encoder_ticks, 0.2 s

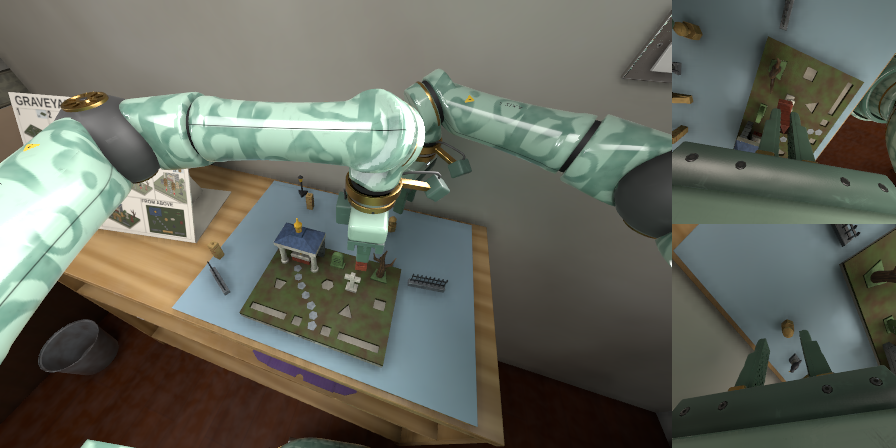R joints 101 16 -92 68 -124 108 -41, 599 -90 908, -1 0 -100, -85 52 0, 39. L joints 104 13 -88 103 129 -112 35, 433 -6 939, 1 0 -100, -100 4 -1, 11. Torso joints 248. Base. Camera 183 10 1281, 66 8 -74, 12 -99 0
3202,2228,1006,2822,639,3274,1584,39,3226,2191,1045,3217,3510,769,2444,11,248,0,0,2048

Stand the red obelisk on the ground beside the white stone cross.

3163,2199,1009,2789,620,3240,1650,39,3178,2120,1030,3223,3455,788,2420,0,248,0,0,2048
